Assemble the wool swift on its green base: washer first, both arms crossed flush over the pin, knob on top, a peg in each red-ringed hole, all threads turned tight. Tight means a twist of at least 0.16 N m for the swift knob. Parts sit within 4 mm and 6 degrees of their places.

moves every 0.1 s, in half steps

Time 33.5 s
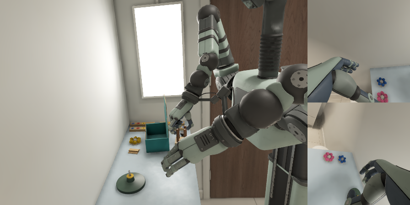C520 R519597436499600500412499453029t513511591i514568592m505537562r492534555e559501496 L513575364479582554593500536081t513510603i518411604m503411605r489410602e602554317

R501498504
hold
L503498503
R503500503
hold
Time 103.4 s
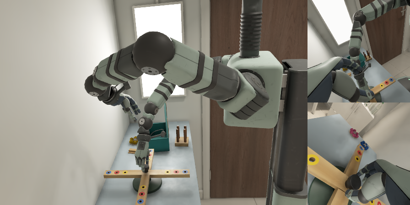C520 R479657472500600500469500405023t513514604i512564605m505536562r492534555e528563528 L478581448547588496491500400053t512493605i520428606m506428605r491466555e502517376

R516498468
R538498470e503506507
R547498512t502507500
R537498558t502509500
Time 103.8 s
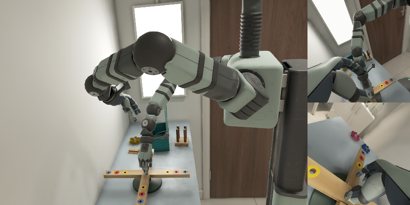C520 R483657468500600500470500405027t512510604i512564605m505536562r492534555e529563530 L478581448547588496491500400053t512493605i520428606m506428605r491466555e502517376

R500498551t501503500
R466500517
R444500511t500499500
R435500525
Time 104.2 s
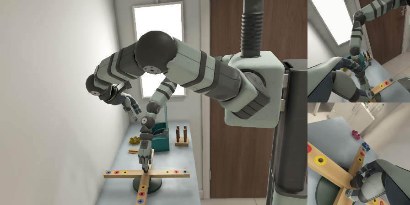C520 R480656475501600500470500404025t513515604i514570606m505536562r492534555e529563531 L479580448547588496491500400053t512493605i520428606m506428605r491466555e502517376

R445502491
R468500446i500494499
R508496450i500499500
R543496483
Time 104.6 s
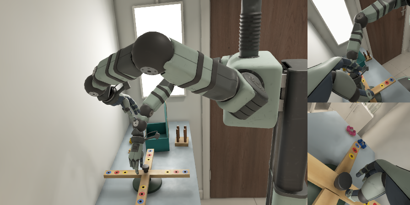C520 R473657469501600500470500405023t512514604i513563605m505536562r492534555e527565523 L478581448547588496491500400053t512493605i520428606m506428605r491466555e502517376

R560496490
R565498479e510498526
R556498511t509505501
R538498554t508508500
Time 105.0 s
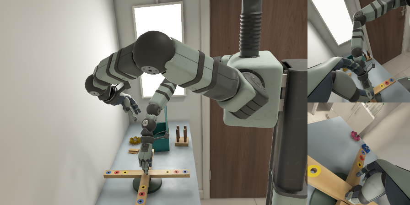C520 R483657468500600500470500405028t510510605i512564605m505536562r492534555e529563530 L479580448547588496491500400053t512493605i520428606m506428605r491466555e502516376

R500500549t502503500
R466500517t499501500
R445500513
R437500524
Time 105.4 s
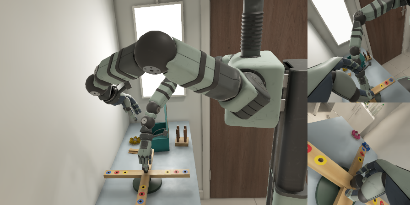C520 R480657475501600500471500404026t513515605i514571606m505536562r492534555e529564531 L479580448547588496491500400053t512493605i520428606m506428605r491466555e502517376

R445502491
R468500444i500494500
R508496448i500498500
R543496483i500499500
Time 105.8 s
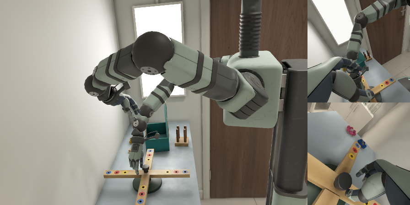C520 R473657469501600500470500405023t512514605i513564606m505536562r492534555e527566523 L478581448547588496491500400053t512493605i520428606m506428605r491466555e502516376

R558496490t501500500i500501500e511496534
R563498480t507500500e513498529
R558498512t510505500e514496537
R540498553t509509500
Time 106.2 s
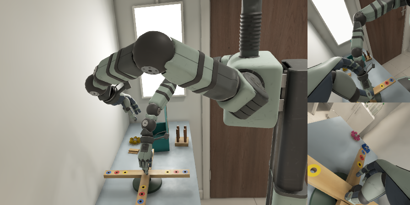C520 R484657469500600500470500405026t512512605i513565606m505536562r492534555e529564530 L479580448547588496491500400053t512493605i520428606m506428605r491466555e502517376

R498500546t502503500
R462500508t499501500
R444500504
R440500521
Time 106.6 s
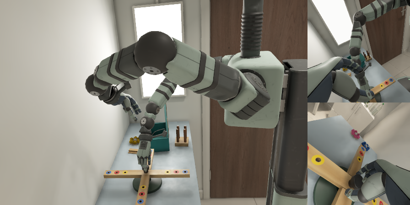C520 R481657474500600500470500405024t514515604i514566606m505536562r492534555e529564530 L479580448547588496491500400053t512493605i520428606m506428605r491466555e502517376

R452500493i499496499
R472498451
R510496460i500499500
R545498495
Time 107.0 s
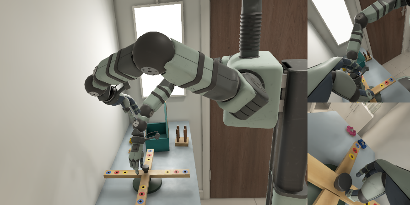C520 R473657470500600500470500405023t512515604i513564605m505536562r492534555e527566523 L478581448547588496491500400053t512493605i520428606m506428605r491466555e502517376

R561498498
R564498484t505500500
R555498509t507503500e516498537
R534498549
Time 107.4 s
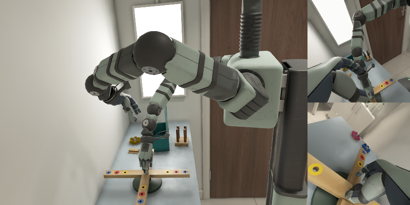C520 R484657470500600500470500405024t513513604i513564605m505536562r492534555e529563530 L479580448547588496491500400053t512493605i520428606m506428605r491466555e502517376

R496500540t500501500
R462500506
R444500504
R443500524
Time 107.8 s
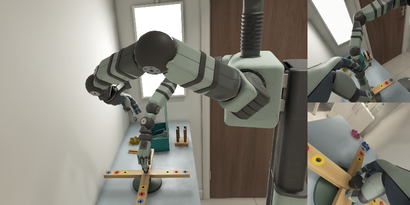C520 R480657474500600500470500405025t513514604i514568606m505536562r492534555e529564530 L479580448547588496491500400053t512493605i520428606m506428605r491466555e502517376

R479500508
R519498478
R528496472
hold
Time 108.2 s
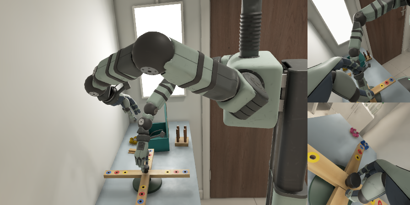C520 R478657473501600500470500405024t513514604i513565605m505536562r492534555e529564529 L478581448547588496491500400053t512493605i520428606m506428605r491466555e502517376

R505498496
hold
Rt500501500i500498500
Rt500505500i500495500
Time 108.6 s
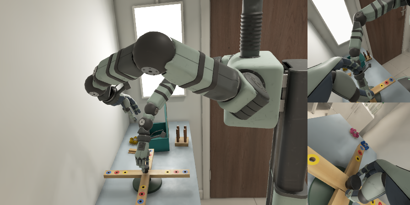C520 R479657472500600500469500405023t513514604i513564605m505536562r492534555e529564529 L478581448547588496491500400053t512493605i520428606m506428605r491466555e502517376

Rt500508500i500495500
R504496499t500504500i500495500
R502496499500504500500t500499500i500498500
R502498499500516500500t501508499i501490498m500500499
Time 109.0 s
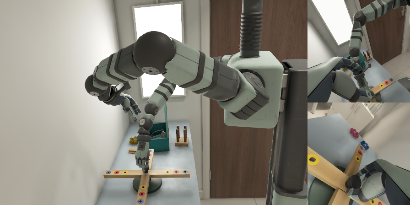C520 R479657472500600500469500405019t512517605i513561606m505536562r492534555e529564529 L479580448547588496491500400053t512493605i520428606m506428605r491466555e502517376

R503498501500532500500t501517496i502483495m500500497r500500498
R503498501500540500500t502524493i503478493
R503498501501542502500t503523493i503480493m500500497r500500497e512512521
R503498501501542502500t505524493i503479493m500500497
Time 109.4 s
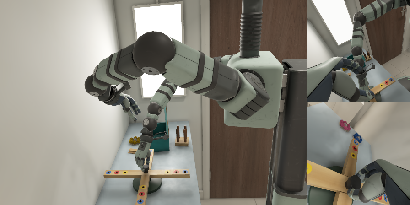C520 R479657472500600500446500416016t510519604i514558605m505537559r492534553e530565532 L479581448547588496491500400053t512493605i520428606m506428605r491466555e502517376

R503498501500540500500r500500498
R503498501500540500500t507523493i501478493m500500497r500500498
R503498501500542500500t509523493r500500498
R503498501500542500500
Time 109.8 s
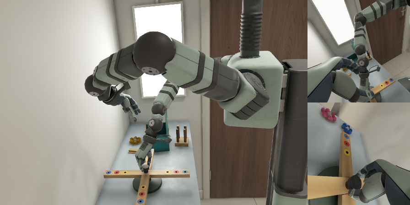C520 R479657472500600500424500435016t508519604i513558605m505537556r492534550e532566534 L478580448547588496491500400053t512493605i520428606m506428605r491466555e502517376

R501498502500540500500t511524493i503479493m500500498r500500498
R501498502501530502500
R501498502501522502500
R503498501500516500500t512524493m500501498r500501499
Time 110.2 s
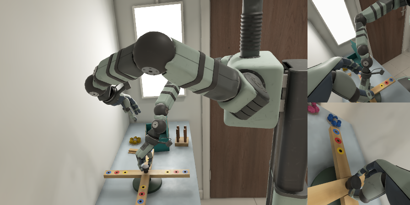C520 R479657472500600500412500452016t507519604i515558605m505537554r492534549e532568534 L479580448547588496491500400053t512493605i520428606m506428605r491466555e502517376

R503498501500516500500
R503498501502516499500t514524492r500501499e501510497
R503498501500496500500
hold
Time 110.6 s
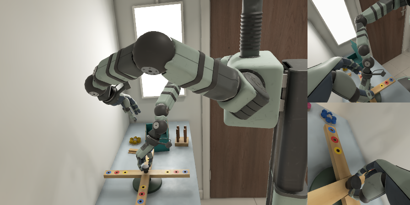C520 R479657472500600500408500460016t507519604i515558605m505538553r492535548e532569534 L478580448547588496491500400053t512493605i520428606m506428605r491466555e502516376

Rt514524492r500501499
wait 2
Rt510517496i500484495
Rt503505499i499496499
Rt500499500i500501500
hold
Rt501500500i501501500
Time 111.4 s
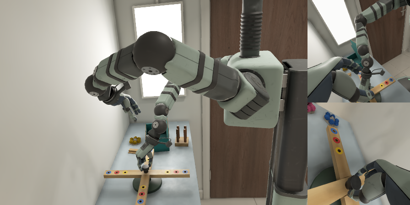C520 R479657472500600499410500456019t508517604i515560606m505538553r492536547e532569534 L479580448547588496491500400053t512493605i520428606m506428605r491466555e502516376

R503498501t501500500
Rt501497500i500503500
Rt502493500i499508500m500499503r500499503
Rt503493500i498508500m500500505r500499504
Rt503497500i498504500m500500505r500499504
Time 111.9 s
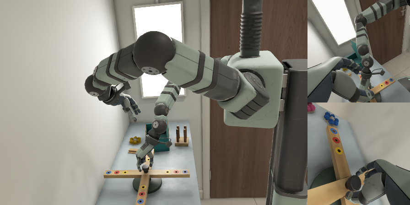C520 R479657472500600499410500456029t511511604i514567606m505537556r492535550e532568534 L479581448547588496491500400053t512493605i520428606m506428605r491466555e502516376

Rm500500505r500499505
R503498501t501501500m500500505r500499504
R503496501m500499504r500499504
hold
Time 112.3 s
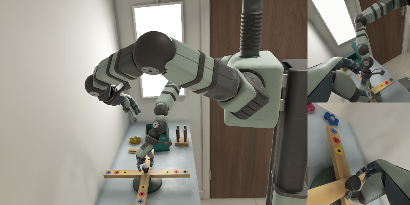C520 R479657472500600500410500456028t512511604i513567606m505537562r492534555e532568534 L479581448547588496491500400053t512493605i520428606m506428605r491466555e502516376

R502494499m500500501
hold
hold
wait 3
R503494503
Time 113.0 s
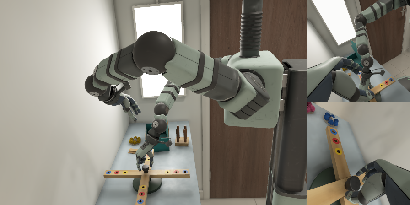C520 R479656472500600500410500456028t512511604i513567606m505537562r492534555e532568534 L479581448547588496491500400053t512493605i520428606m506428605r491466555e502516376

R504470505
R508446510
R526438529
R545446549
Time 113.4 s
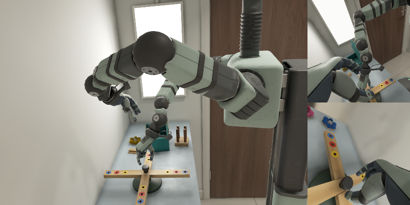C520 R481648474500600500410500456028t512511604i513567606m505537562r492534555e533561538 L478581448547588496491500400053t512493605i520428606m506428605r491466555e502516376

R556458566
R556470568
R552478562
R542484548
